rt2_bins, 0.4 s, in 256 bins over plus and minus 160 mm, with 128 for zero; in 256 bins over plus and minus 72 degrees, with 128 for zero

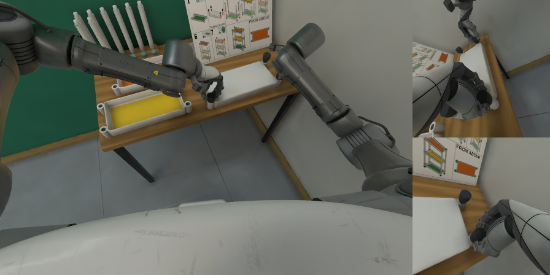R 679 -384 68, -1 1 -100, 87 -50 -1, 26, tips 15 30 134, 26 72 135, 6 71 135, -10 44 63. L 584 -71 68, 0 1 -100, -49 87 1, 26, tips 15 -30 133, 26 -73 135, 6 -71 135, -10 -44 63. Base. Head -6 61. Camera 120 -7 589, 47 -5 -88, -10 -100 0

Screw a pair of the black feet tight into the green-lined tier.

0 127 128 128 128 127 107 223 126 109 133 129 138 130 128 136 131 128 128 128 129 128 128 127 128 107 223 127 146 133 129 118 130 128 119 131 128 128 128 128 128 128 128 128
